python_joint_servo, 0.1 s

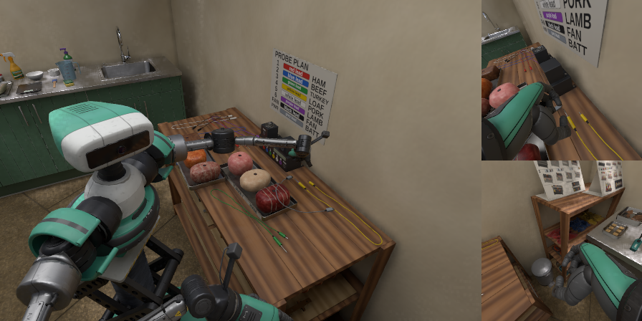R joints 107 75 -90 117 75 -54 82, 538 -213 240, 18 56 -81, 94 -35 -3, 11, tips 18 28 106, 18 66 107, 6 44 74, -10 40 66, -21 39 60. L joints 84 46 -67 60 32 -105 130, 611 516 158, 35 20 -92, 50 -86 1, 12, tips 17 -28 106, 18 -66 108, 6 -43 74, -10 -40 66, -21 -39 59. Torso joints 266. Base. Camera 541 -567 905, -17 80 -57, 98 21 0
right.servo_j([1.862, 1.312, -1.579, 2.048, 1.306, -0.941, 1.431])
right.gripper.move(0.011)
right.move_thumb(0.018, 0.028, 0.106)
right.move_index(0.018, 0.066, 0.107)
right.move_middle(0.006, 0.044, 0.074)
right.move_ring(-0.010, 0.040, 0.066)
right.move_little(-0.021, 0.039, 0.060)
left.servo_j([1.466, 0.808, -1.164, 1.043, 0.564, -1.827, 2.268])
left.gripper.move(0.012)
left.move_thumb(0.017, -0.028, 0.106)
left.move_index(0.018, -0.066, 0.108)
left.move_middle(0.006, -0.043, 0.074)
left.move_ring(-0.010, -0.040, 0.066)
left.move_little(-0.021, -0.039, 0.059)
torso.move(0.266)
base.move(0.000, 0.000, 0.000)

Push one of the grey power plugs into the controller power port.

right.servo_j([1.860, 1.310, -1.580, 2.042, 1.309, -0.938, 1.426])
right.move_ring(-0.010, 0.041, 0.066)
left.servo_j([1.468, 0.801, -1.166, 1.033, 0.562, -1.826, 2.266])
left.move_middle(0.006, -0.044, 0.074)
left.move_ring(-0.010, -0.040, 0.065)
left.move_little(-0.021, -0.039, 0.060)
base.move(0.002, -0.002, 0.010)
